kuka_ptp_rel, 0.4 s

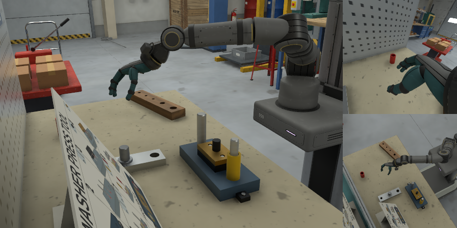R joints -45 60 -78 77 60 38 44, 683 -21 147, 48 26 -84, 47 -88 0, 51, tips 13 8 105, 20 71 106, 5 71 105. Torso joints 533. Base. Camera 862 850 442, -33 -86 -38, -93 37 -3

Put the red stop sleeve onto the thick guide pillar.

PTP_REL {A1 -0.29, A2 -0.26, A3 -0.10, A4 0.44, A5 0.01, A6 -0.14, A7 -0.21}
GRIP(50.8)
SET_base({forward 91.4, left -3.8, turn_left 0.01})
